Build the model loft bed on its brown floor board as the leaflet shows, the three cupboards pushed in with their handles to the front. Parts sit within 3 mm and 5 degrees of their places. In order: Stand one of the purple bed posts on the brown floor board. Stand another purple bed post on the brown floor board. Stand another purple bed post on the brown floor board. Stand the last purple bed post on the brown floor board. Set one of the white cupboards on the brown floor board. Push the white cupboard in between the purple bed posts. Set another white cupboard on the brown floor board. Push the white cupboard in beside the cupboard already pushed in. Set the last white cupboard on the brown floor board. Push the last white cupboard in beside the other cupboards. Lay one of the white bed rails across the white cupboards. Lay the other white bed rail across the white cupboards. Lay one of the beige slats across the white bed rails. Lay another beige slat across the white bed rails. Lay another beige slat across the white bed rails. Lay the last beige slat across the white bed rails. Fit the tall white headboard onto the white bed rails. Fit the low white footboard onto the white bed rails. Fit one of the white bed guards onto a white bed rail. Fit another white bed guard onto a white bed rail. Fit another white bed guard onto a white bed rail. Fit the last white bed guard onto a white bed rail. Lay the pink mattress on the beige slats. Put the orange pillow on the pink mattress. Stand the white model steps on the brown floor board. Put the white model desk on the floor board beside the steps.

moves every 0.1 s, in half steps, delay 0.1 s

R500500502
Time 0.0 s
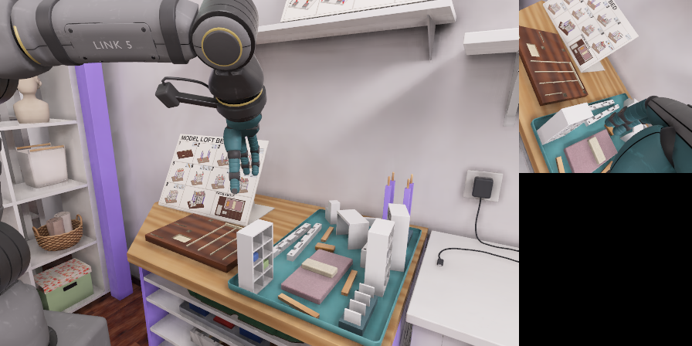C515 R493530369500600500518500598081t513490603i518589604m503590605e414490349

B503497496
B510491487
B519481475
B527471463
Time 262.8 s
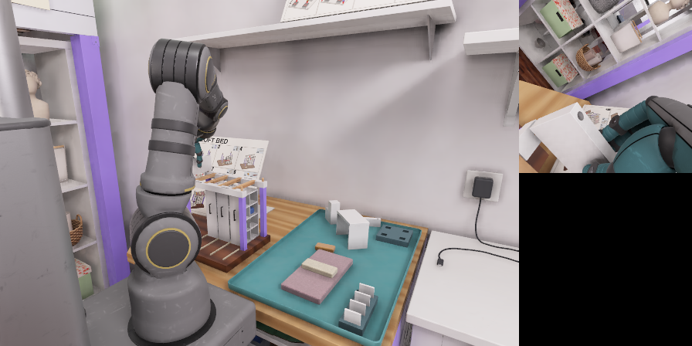C515 R452551486508597523424491564010t512527605i521548606m506550605e470490384

R502510500t501502500i500499500m500499500
Rt500499500i500501500m500501500
Rt500499500i500501500m500502500
Rt500498500i500502500m500502500
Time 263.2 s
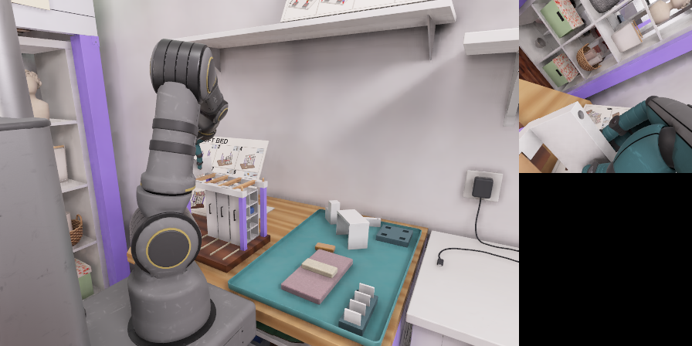C515 R452552486508597523424491564013t512525605i521549607m506552605e471490384

Rt500497500i500503500m500503500
Rt500495499i499507499m500506500
Ri499508499
Rm500503500
Rt500499500i500503500
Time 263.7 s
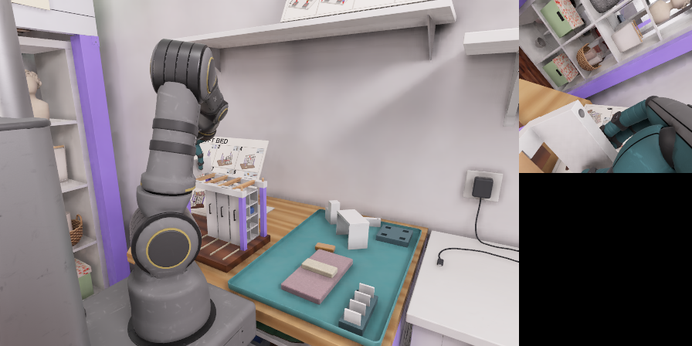C515 R452552486508597523424491564022t512522605i520555606m506557605e471490384

hold
Rt501501500i500499500
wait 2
R502476500
R510454500500502500500i500501500
R543446501500512500500
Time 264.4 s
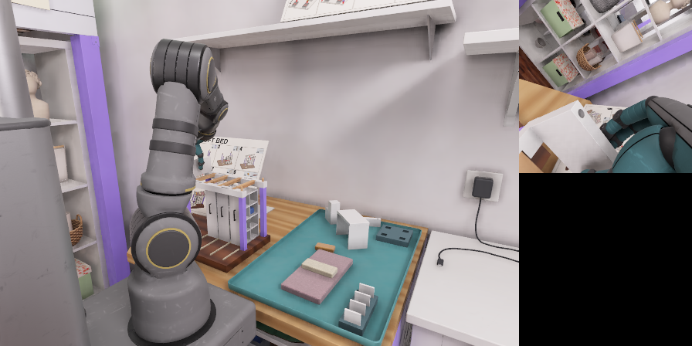C515 R452550486508597523424491564023t513521604i520557606m506557605e470490383

R580456503500522500500
R614474504500532498500
R631488505502538498500
R639496506502540498500t500499500
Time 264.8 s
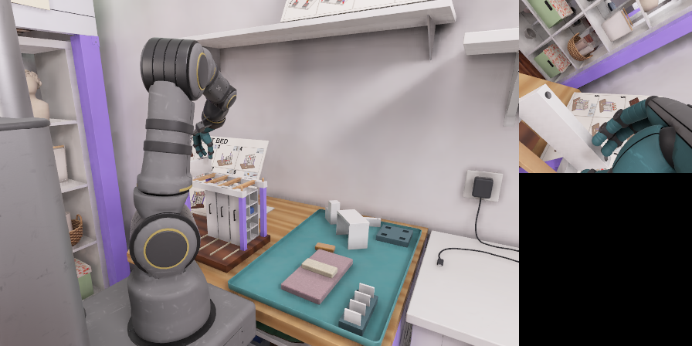C515 R466543486511597522433491574024t513521604i520558606m506557605e469490382

R641498506502540498500
R641500506500540500500
R641500506500540498500
R641500506500542498500
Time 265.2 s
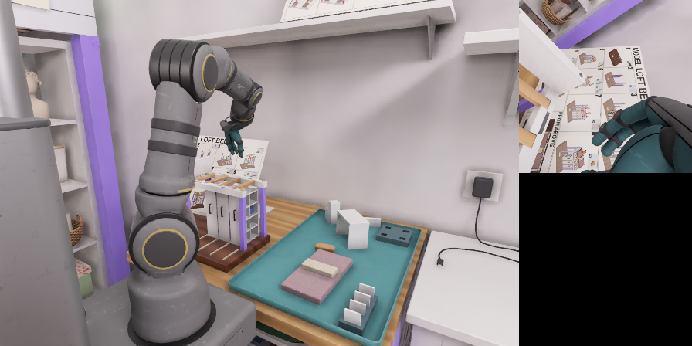C515 R489543487517597519452491587025t513521604i520558606m506557605e475491383

R641502506500542498500
R639510506500540498500
R639520506500536498500
R634534505500534498500
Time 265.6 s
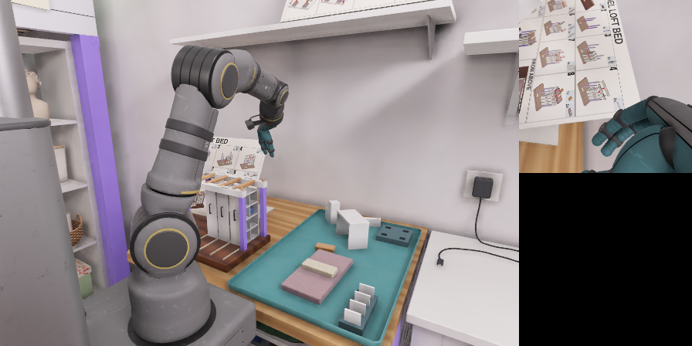C515 R510544488521597514472492596025t513520604i520558606m506557605e480493385

R631548505500530498500
R624560504502528498500
R621570507502524498500
R616576505500522498500
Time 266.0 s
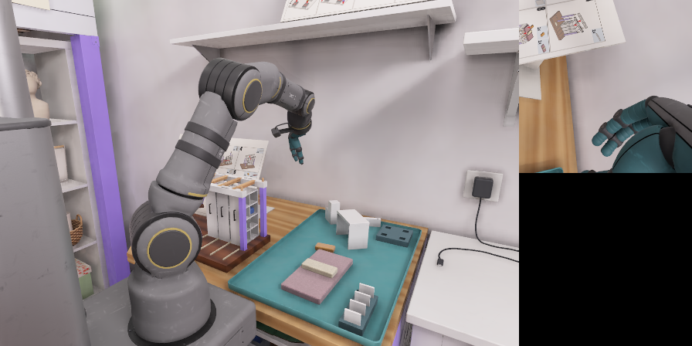C515 R533551489524597510490492599025t513520604i520558606m506557605e490498390

R614580506500520498500
R614582504500520498500
R614582504502520498500
R612582504502520498500
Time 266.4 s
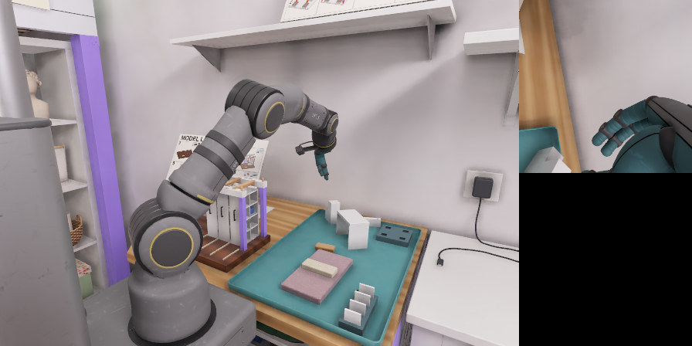C515 R555566490525597506504493600025t513520604i520558606m506557605e502510398

R612582506502520498500
R608582507500520498500
R600584506500518498500
R574580504500514498500
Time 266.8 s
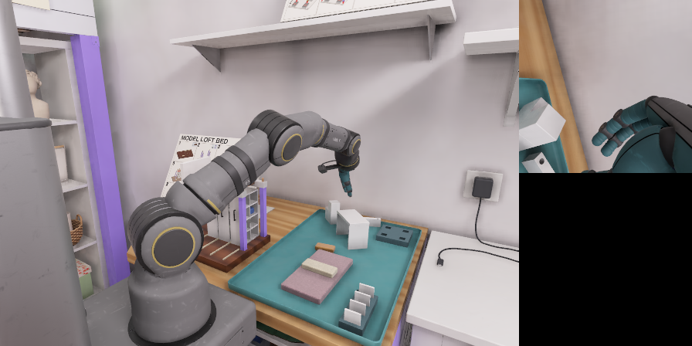C515 R575580490526596503516493598025t513520604i520558606m506557605e510527406

R545572501
R518548501
R506524501502502500500
hold
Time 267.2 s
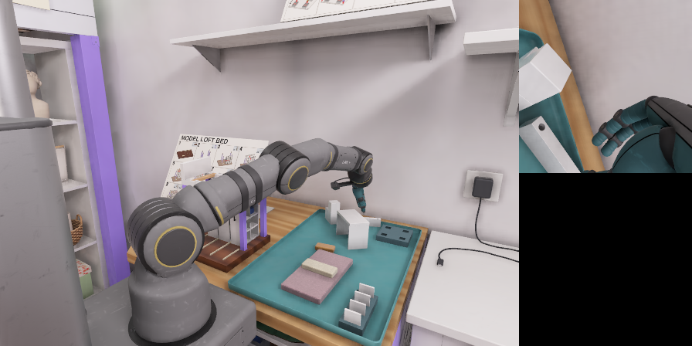C515 R582591491527596501520493598025t513520604i520558606m506557605e512537409

hold
hold
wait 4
R498500498
hold
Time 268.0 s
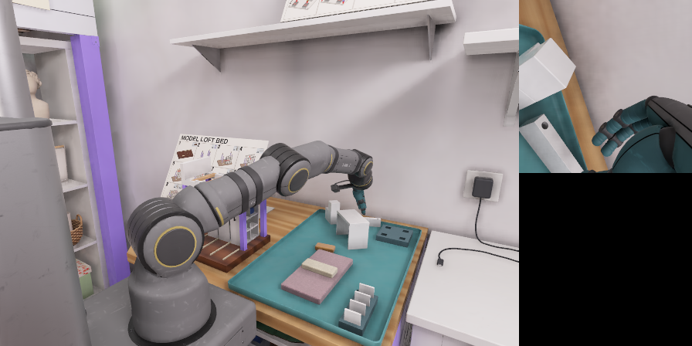C515 R582591491527596502521492597025t513520604i520558606m506557605e512537409

hold
hold
R500512500
R500524500
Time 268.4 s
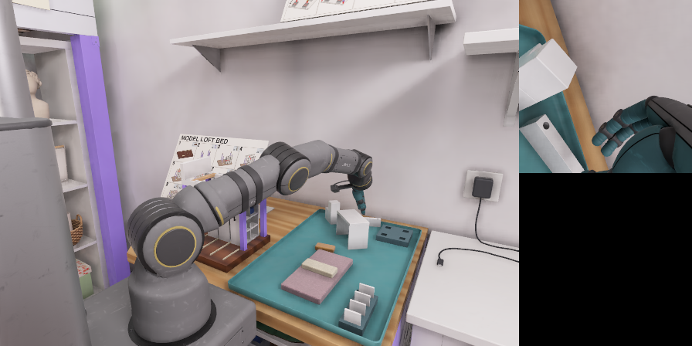C515 R582592491527596502521492597025t513520604i520558606m506557605e512536409

R500534500
R500536500
R500536500
R500534498
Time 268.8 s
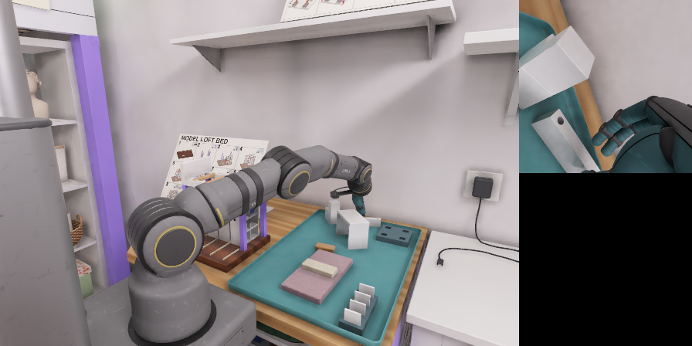C515 R582597491527596502521492597025t513520604i520558606m506557605e513538409

R500522498
hold
R500504500
Rt500503500i500496500m500497500
